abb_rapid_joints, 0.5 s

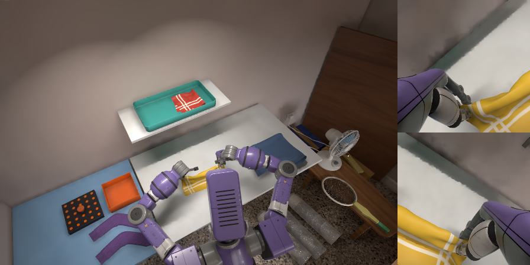R joints 140 49 -94 102 75 -76 55, 595 -185 90, -13 0 -99, 99 0 -13, 0, tips 15 39 125, 20 52 126, 4 52 126, -13 47 121. L joints 126 30 -76 98 64 -91 64, 596 62 91, -13 0 -99, -99 1 13, 0, tips 16 -44 123, 27 -53 126, 4 -52 124, -12 -48 122. Torso joints 241. Base. Camera -175 204 1329, 64 -21 -74, -35 -94 -3
T_ROB_R: MoveAbsJ [140.0,49.4,-94.3,102.2,74.9,-75.8,55.2], vmax, fine, tool0;
T_ROB_R: g_MoveTo 0.0;
T_ROB_R: Set_thumb [14.7,38.8,124.7];
T_ROB_R: Set_index [20.2,51.6,126.0];
T_ROB_R: Set_middle [4.2,51.7,126.0];
T_ROB_R: Set_ring [-12.7,47.2,121.2];
T_ROB_L: MoveAbsJ [126.3,30.3,-76.0,97.9,63.6,-90.8,63.7], vmax, fine, tool0;
T_ROB_L: g_MoveTo 0.0;
T_ROB_L: Set_thumb [16.4,-43.7,122.9];
T_ROB_L: Set_index [27.0,-53.3,125.8];
T_ROB_L: Set_middle [3.8,-51.9,124.4];
T_ROB_L: Set_ring [-12.1,-47.6,122.0];
Set_torso [241.0];
Set_base [0.0,0.0,0.0];

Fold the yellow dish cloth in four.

T_ROB_R: MoveAbsJ [134.5,42.8,-94.9,88.2,75.2,-71.7,48.5], vmax, fine, tool0;
T_ROB_R: g_MoveTo 0.6;
T_ROB_R: Set_thumb [18.8,71.0,109.1];
T_ROB_R: Set_index [19.3,31.1,116.6];
T_ROB_R: Set_middle [4.8,41.9,120.6];
T_ROB_L: MoveAbsJ [123.2,25.6,-77.8,83.8,62.5,-84.7,55.9], vmax, fine, tool0;
T_ROB_L: Set_thumb [18.9,-68.5,110.1];
T_ROB_L: Set_index [19.4,-35.6,117.2];
T_ROB_L: Set_middle [4.2,-45.4,120.9];
Set_base [-0.1,0.0,0.0];
